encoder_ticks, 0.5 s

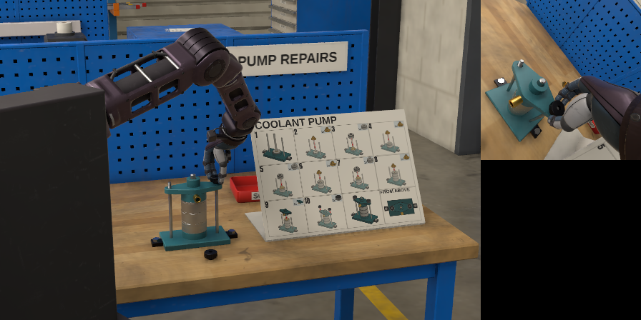R joints 30 118 -91 75 13 35 91, 188 -660 157, 0 0 -100, 97 -24 0, 29, tips 14 18 104, 20 60 105, 4 60 105, -8 34 48, -18 34 43. Torso joints 675. Base. Camera -1010 488 712, 67 -68 -30, -72 -70 0
2387,3390,1011,2904,2196,2448,3082,29,14,18,104,20,60,105,4,60,105,-8,34,48,-18,34,43,675,0,0,2048

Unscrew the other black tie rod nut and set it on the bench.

2050,3485,1215,3173,2561,1901,3473,32,13,17,104,20,61,105,5,61,105,-8,33,53,-18,33,46,675,0,0,2048
